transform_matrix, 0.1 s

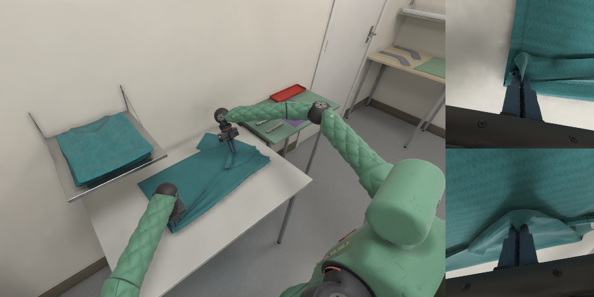R 854 -153 50, -50 3 -86, -7 -100 0, 3. L 688 355 41, 0 0 -100, -7 -100 0, 3. Base. Camera 127 569 990, 56 -49 -67, -66 -75 0
right matrix: 0.861 -0.067 -0.505 0.854 -0.058 -0.998 0.032 -0.153 -0.506 0.002 -0.863 0.050; gripper: 0.003
left matrix: 0.998 -0.070 -0.001 0.688 -0.070 -0.998 0.001 0.355 -0.001 -0.001 -1.000 0.041; gripper: 0.003
base: 0.000 0.000 0.000

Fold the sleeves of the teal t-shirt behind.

right matrix: 0.816 -0.067 -0.574 0.866 -0.059 -0.998 0.032 -0.153 -0.575 0.008 -0.818 0.041; gripper: 0.001
left matrix: 0.998 -0.070 -0.002 0.685 -0.070 -0.998 0.001 0.356 -0.002 -0.001 -1.000 0.036; gripper: 0.000
